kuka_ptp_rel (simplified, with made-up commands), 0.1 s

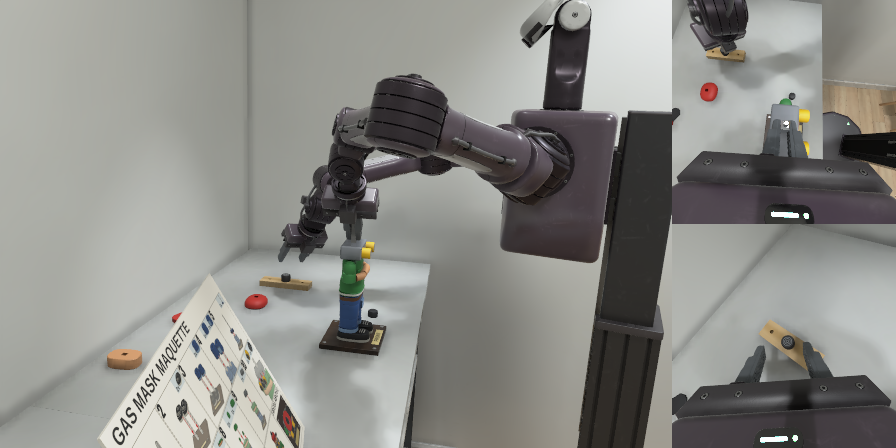R joints 84 5 -102 50 -62 -35 -11, 718 -95 96, 58 -28 -77, -57 -81 -13, 53. L joints 127 64 -123 126 -46 20 -96, 436 116 247, 15 -55 -82, -97 -26 0, 9. Torso joints 712. Base. Camera -50 1183 536, 43 -87 -22, -89 -45 3

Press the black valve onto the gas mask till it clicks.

R: PTP_REL {A1 -0.64, A2 -1.83, A3 -1.07, A4 -3.47, A5 0.63, A6 1.08, A7 -3.19}
L: GRIP(0.0)
